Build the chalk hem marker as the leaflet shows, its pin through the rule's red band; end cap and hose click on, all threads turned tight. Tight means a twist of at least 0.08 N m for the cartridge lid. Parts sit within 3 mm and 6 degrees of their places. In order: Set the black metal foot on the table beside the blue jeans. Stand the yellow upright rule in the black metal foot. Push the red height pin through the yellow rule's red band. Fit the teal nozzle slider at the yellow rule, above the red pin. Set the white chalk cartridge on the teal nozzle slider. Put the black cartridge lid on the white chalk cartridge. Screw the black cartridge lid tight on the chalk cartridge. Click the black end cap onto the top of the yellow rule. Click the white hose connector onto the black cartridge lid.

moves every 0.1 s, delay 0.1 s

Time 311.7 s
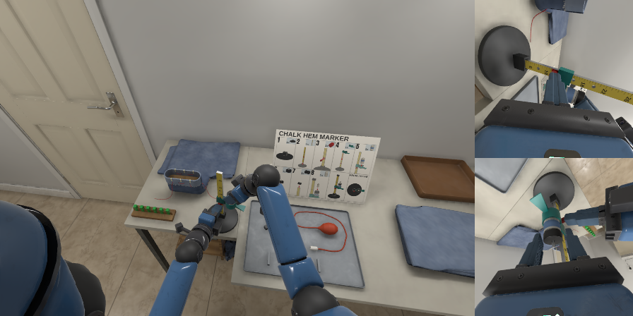C546 R493674367452584525452498412046e541641278 L482688365530536588514407533000e445656236

R500499500502453500500
R500500500503455500500
R500499499502465500500
R500499499501474500500
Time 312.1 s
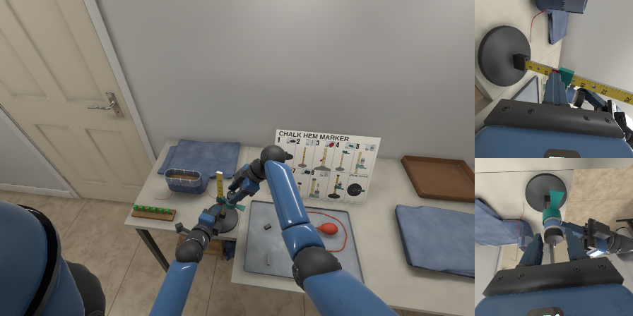C546 R493674367446583491518501402046e540625295 L482689365530536588514407533000e445656236

R500500499501478500500
R500500500501479500491
R501500500501486500500
R501500499501495499500
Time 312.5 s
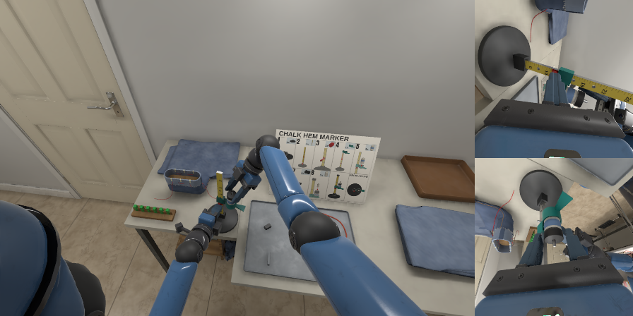C546 R493673367451583474549502413046e537608305 L482688365530536588514407533000e445656236

R501502499500499499500
R500501499500500500491
hold
hold
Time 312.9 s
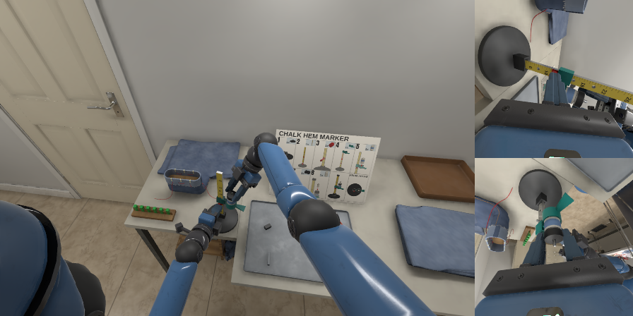C546 R493673367452584474551503414036e537609305 L482688365530536588514407533000e445656236

R500501500500507500500
R500501500499516500500
R500502500499520500500
R500502499499521500500
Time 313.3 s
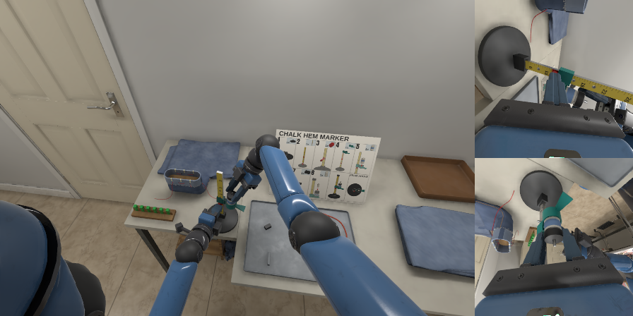C546 R494674367449584481537502407036e539620299 L482689365530536588514407533000e446656236

R500502500499526500500
R500502500498536499500
R500502500497544499500
R499502499498547500500
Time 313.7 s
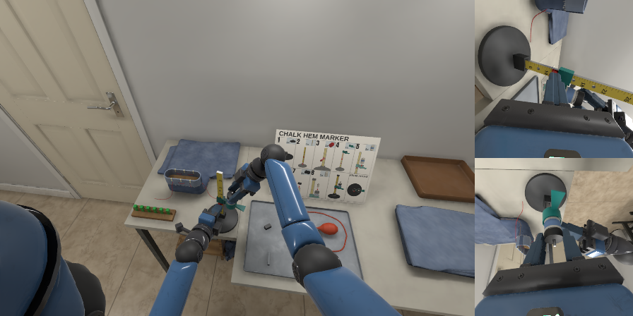C546 R494674367445584504491499400036e541636284 L482689365530536588514407533000e446656236

R500502499498548500500
R500502500497548500500
R500502500497548500500
R500502500497547500500
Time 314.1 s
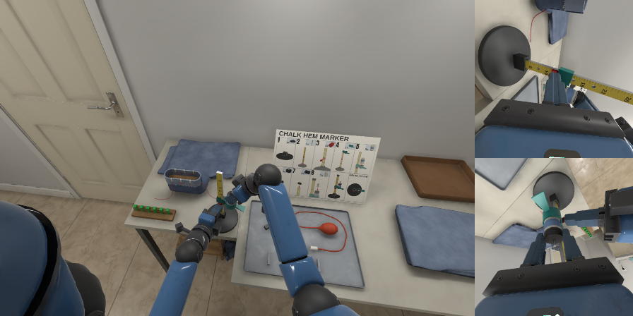C546 R494674367461584537427496432036e539645270 L482688365530536588514407533000e445656236

R500502500498540500510
R500502500499522500500
hold
hold
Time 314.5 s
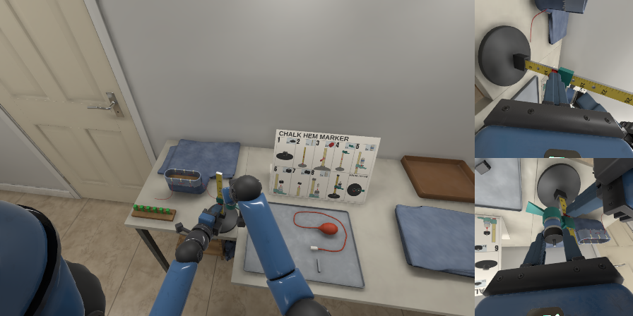C546 R494674367481585549404495472036e535646268 L482688365530535588514407533000e446656236

hold
hold
R499499500501492500500
R499498500501474500500
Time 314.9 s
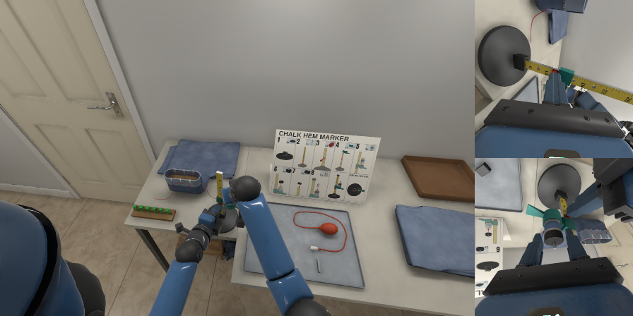C546 R493674367480585548405495470046e536646267 L482689364530536588514407533000e445656236

R500498500502459500500
R501499500502454500500
R501500500502453500500
R500499500502453501500
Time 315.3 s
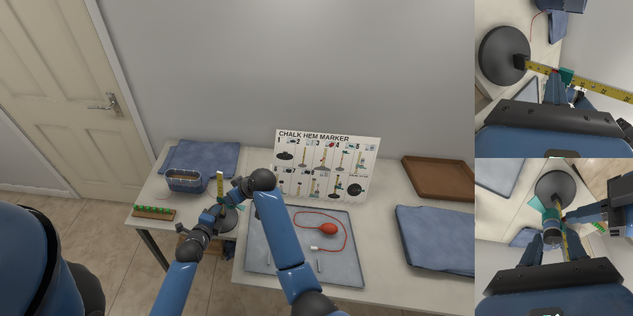C546 R493674367456584531439497421046e540642276 L482688365530536588514407533000e445656236

R500499500502452500500
R500499500503452500500
R500499499503457500500
R500499499502468500500
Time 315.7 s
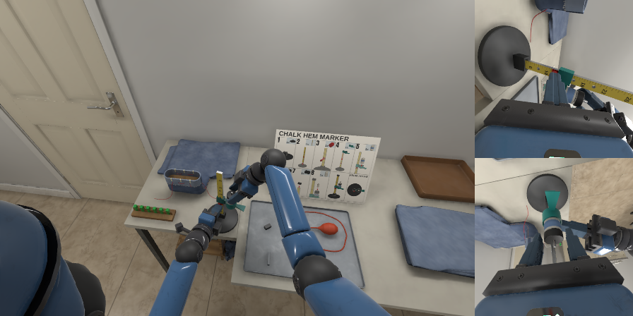C546 R493674367445583496507500400046e541628293 L482688365530536588514407533000e445656236

R500500499501476500500
R500501499501479500500
R500500500502480500491
R501500500501487499500
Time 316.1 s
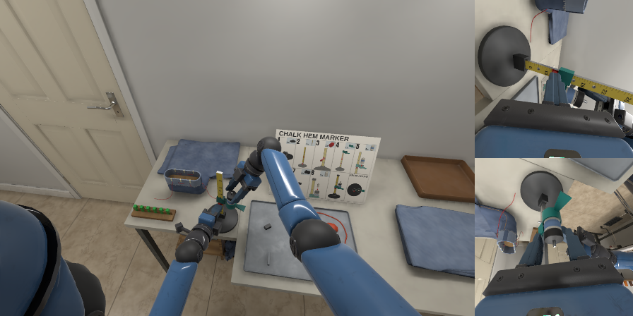C546 R493674367450583477544502410046e538612304 L482688365530536588514407533000e445656236

R500500500500495499500
R500500499500499500491
hold
R501500500500501500491
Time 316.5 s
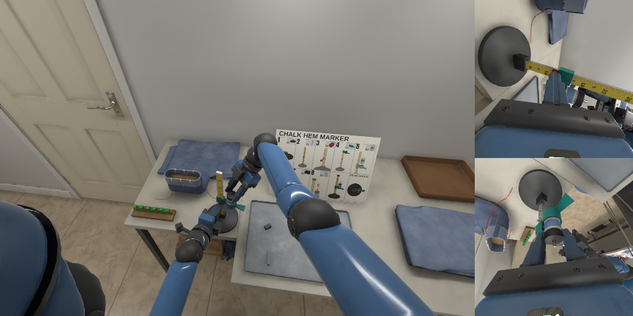C546 R493674366452584473552502414036e537608305 L482689365530536588514407533000e446656236

hold
hold
R500500500500509500500
R500501500499518500500
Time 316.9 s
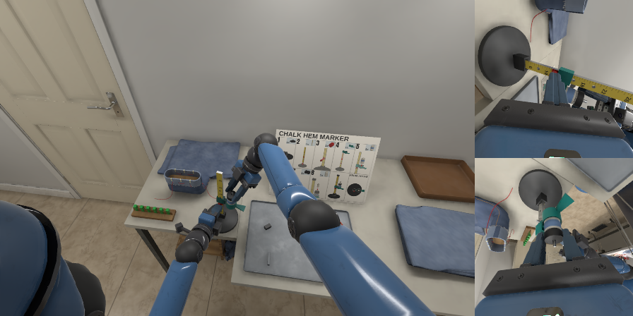C546 R494674367451584475549502413036e538613303 L482689365530536588514407533000e446656236

R500501499499521500500
R500501499499522500500
R500502499498529500500
R500502500498539499500
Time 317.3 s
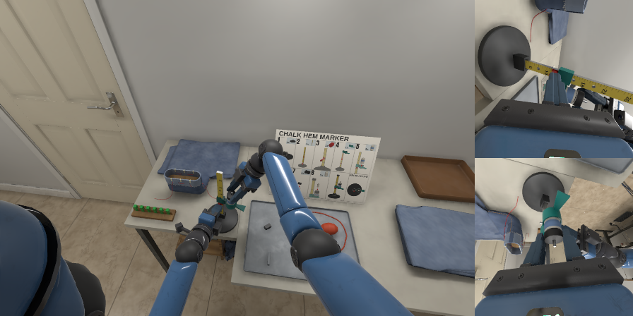C546 R493674367445583491518501402036e541629292 L482688365530536588514407533000e445656236

R500502499497545499500
R500502499497547500500
R500502499497547500500
R500502500497547500500
